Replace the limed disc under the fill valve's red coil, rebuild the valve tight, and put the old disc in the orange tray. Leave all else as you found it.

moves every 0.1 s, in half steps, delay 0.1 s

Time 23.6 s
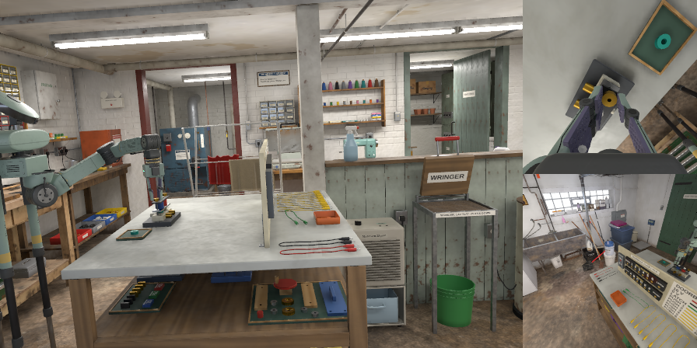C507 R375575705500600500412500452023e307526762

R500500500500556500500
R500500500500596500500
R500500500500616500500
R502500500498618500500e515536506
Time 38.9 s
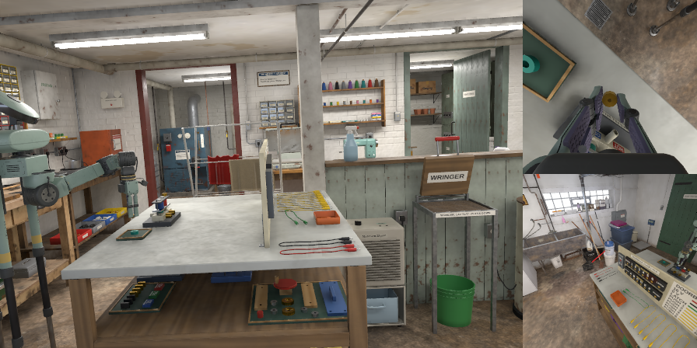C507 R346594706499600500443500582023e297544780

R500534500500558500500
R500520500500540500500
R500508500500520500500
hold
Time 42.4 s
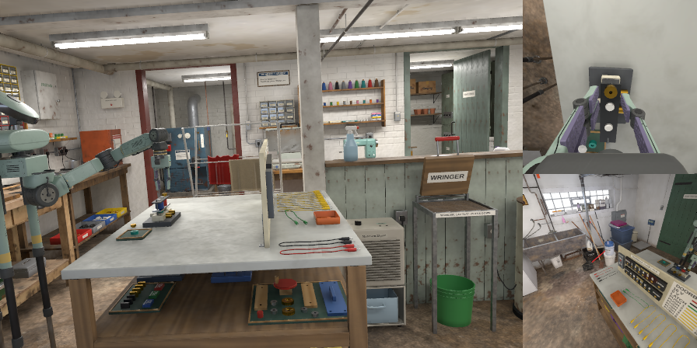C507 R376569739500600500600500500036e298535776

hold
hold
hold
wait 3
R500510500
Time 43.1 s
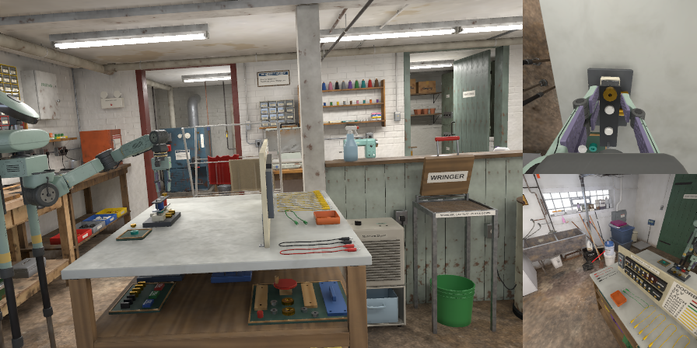C507 R376571739500600500600500500036e298535776

R500518502
R500522502
R500520500
R500512500
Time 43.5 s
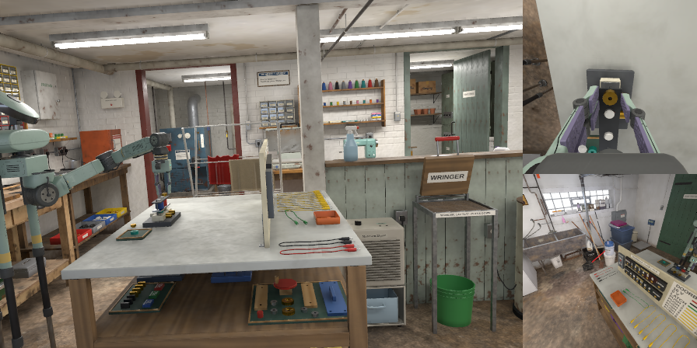C507 R376574739500600500600500500036e298537777

hold
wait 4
R500498500500500500478
hold
hold
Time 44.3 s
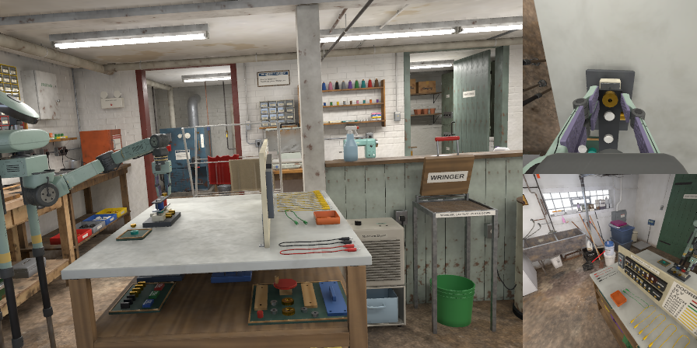C507 R376575739500600500600500500036e298538777

hold
hold
hold
hold
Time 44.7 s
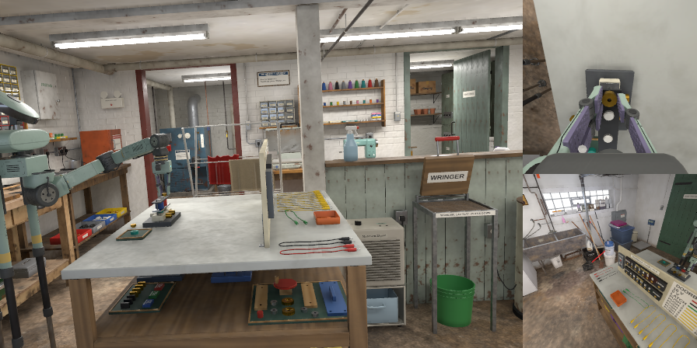C507 R377575739500600500600500500023e298538777

hold
hold
hold
R498500500500494500500
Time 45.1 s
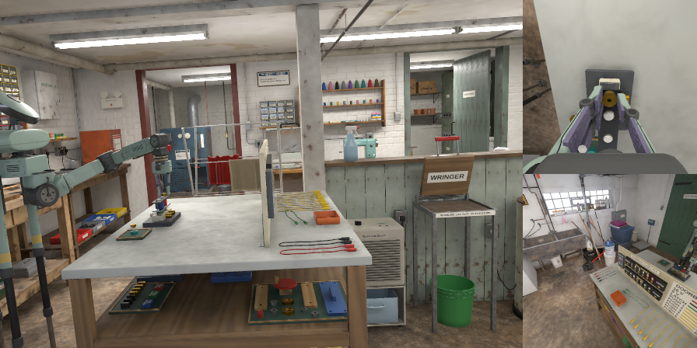C507 R377575739500600500600500500023e298538777

R498500500500484500500
R498500500500466500500
R498500500500448500500
R498500500500426500500
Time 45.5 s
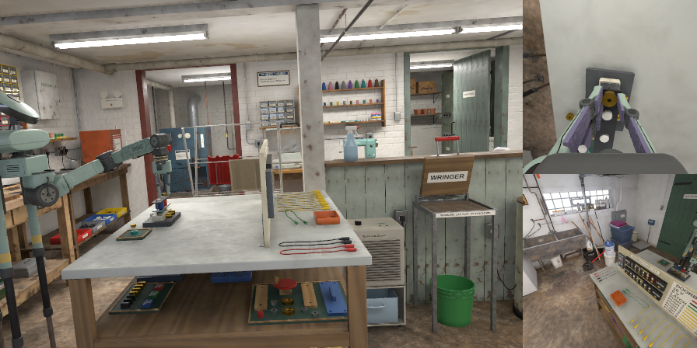C507 R377575739500600500599500512023e298537777

R498498500500408500500
R498498500500398500500
R498500500500392500500
R498500500500392500500
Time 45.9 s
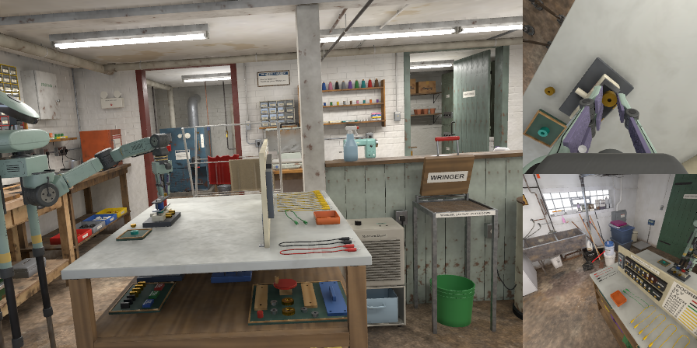C507 R377575740500600500573500569023e296533776

R500498500500392500500
R500498498500394500500
R500498498500392500500e497492496
R500498498500392500500e500502500
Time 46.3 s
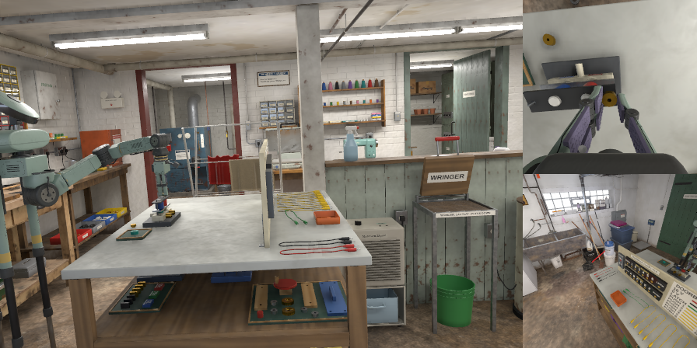C507 R376575740500600500502500600023e295528775

R500498500500394500500
R500498500500396500500e500498500
R500498500500394500500e502502500
R502498498500392500500e502502500
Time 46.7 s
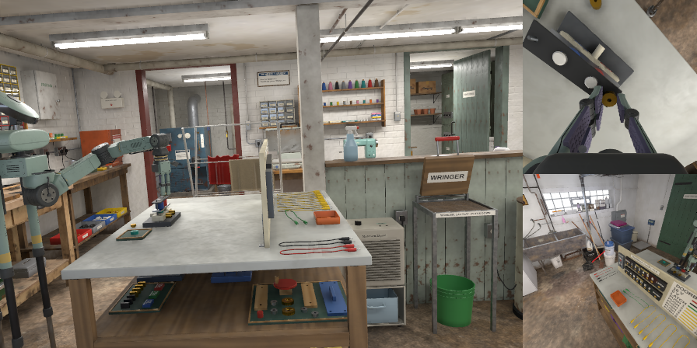C507 R376575740500600500431500572023e295528775

R502500500500392500500e504504499
R502500500500394500500
R502498500500394500500e499492496
R502498500500394500500e502506502
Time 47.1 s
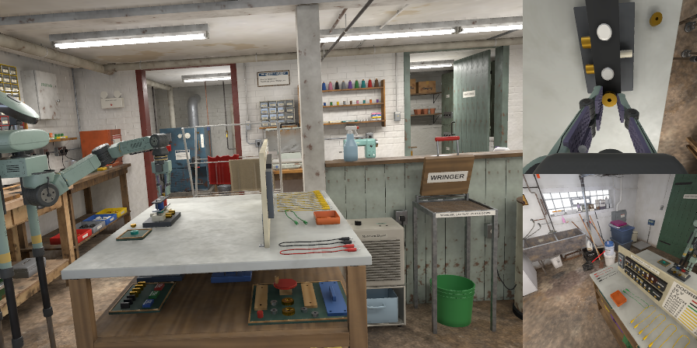C507 R376575739500600500400500501023e294528775

R502498500500394500500
R502498500500418500500
R502498502500460500500
hold
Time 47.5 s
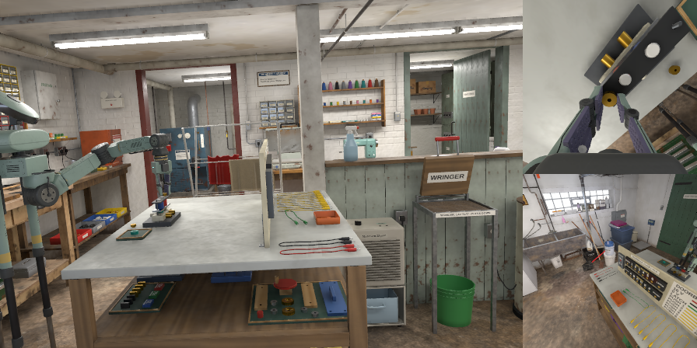C507 R376575739500600500425500434023e294527775

hold
R500500500500500500500
hold
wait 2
R500500502500506500510
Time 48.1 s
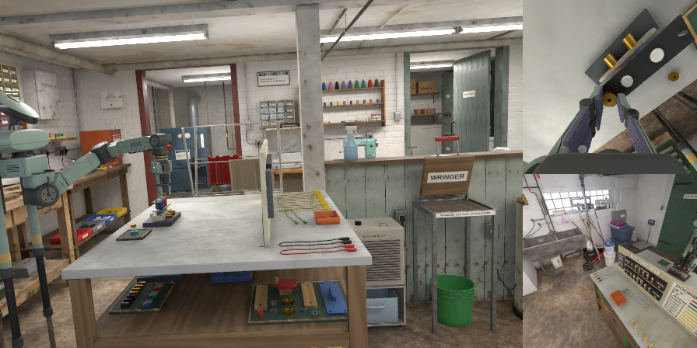C507 R376575739500600500428500430023e294526775

R502500502500518500507
R502500502500556500500
R500500500500596500500
R500500500500616500500
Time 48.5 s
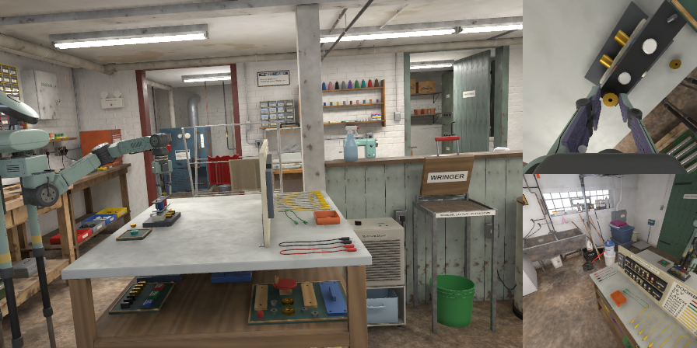C507 R376575740500600500411500455030e294528775

R500500500500616500500
R500500500500618500500
R500500498500618500500
R500500500502620500500
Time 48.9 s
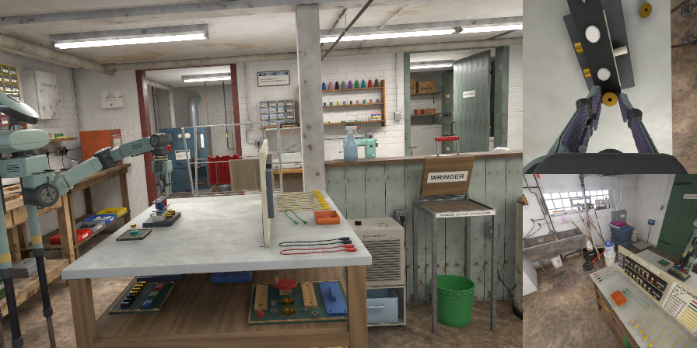C507 R376575740500600499408500538030e296533776

R500500500500620500500
R500500500500618500500
R500502500500616500500e504510501
R500500500500618500500e500500500
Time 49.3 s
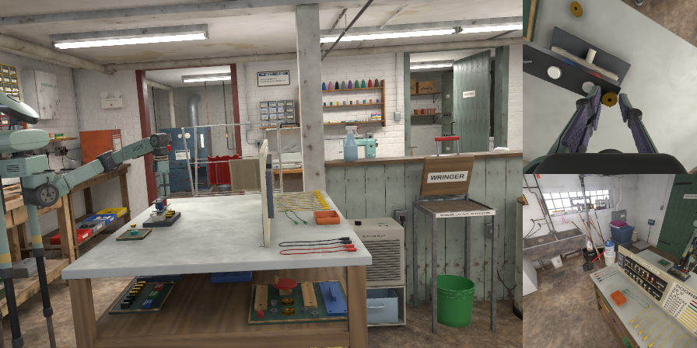C507 R376575739500600500471500596030e298537777

R500500500500618500500
R500500500500618500500e500502500
R500500500500618500500e498492498
R500500500500618500500
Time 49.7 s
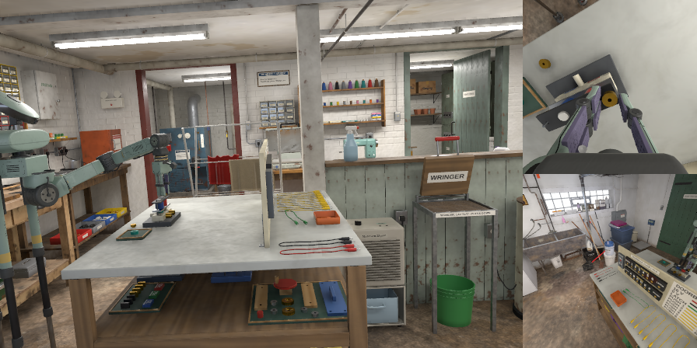C507 R376575739500600500555500584030e298538777

R500500500500618500500
R500500500500620500500e496494501
R500500500500620500500
R500498500500618500500
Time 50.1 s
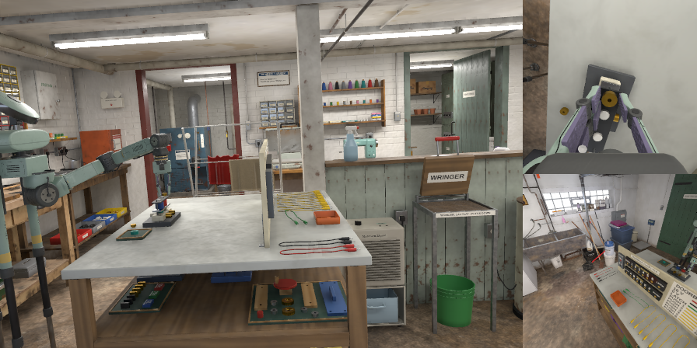C507 R376575740500600500599500511030e298538777

R500500500500618500500e500500500
R500502500500618500500e498490498
R500500500500618500500
R500500500500618500500e502502500
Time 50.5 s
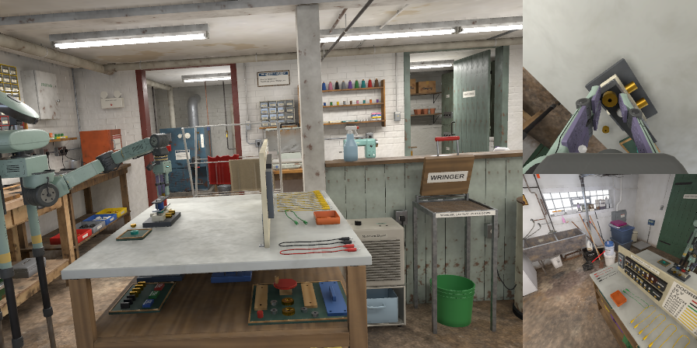C507 R376575739500600500573500431030e298538777

R500500500500620500500e500492498
R500500500500618500500
R500500500500608500500
R500500500500566500500
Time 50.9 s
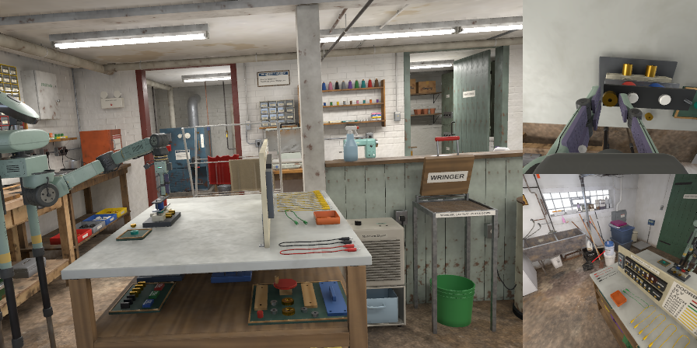C507 R376575739500600500493500400030e298538777

R500500500500526500500
hold
hold
R500500500500498500489
